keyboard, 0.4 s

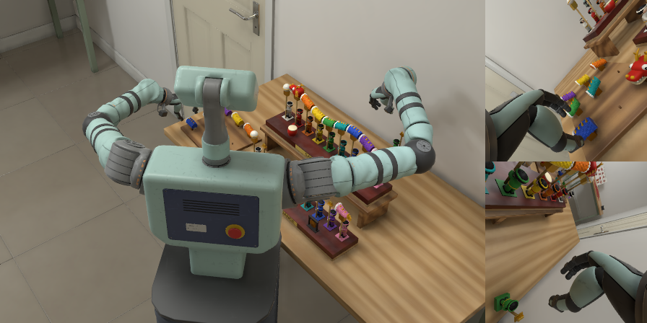R 439 1165 1547, 38 91 19, -66 12 74, 39, tips 12 13 105, 20 65 105, 6 65 105. L -219 1296 1703, 20 97 13, -81 24 -53, 43, tips 12 -11 104, 20 -67 105, 6 -67 105. Base. Camera 1381, -1 67 74, 100 2 0

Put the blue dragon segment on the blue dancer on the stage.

R> d36 f82 s13 i1 q8 l3 x1
